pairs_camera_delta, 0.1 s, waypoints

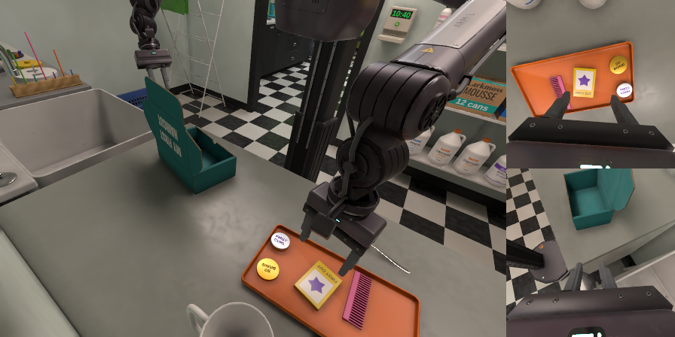R -324 -288 840, 24 96 15, -83 28 -48, 30. L 129 150 433, -10 78 61, -66 -51 54, 76. Base. Camera 475, 9 -78 -62

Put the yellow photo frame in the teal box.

R: position x=+1 y=+0 z=+1 rotation rx=+0.1 ry=+0.4 rz=+0.4 | L: position x=+7 y=+9 z=-5 rotation rx=-0.1 ry=+0.3 rz=-0.3 | base forward=+0 left=-1 turn_left=+0.0
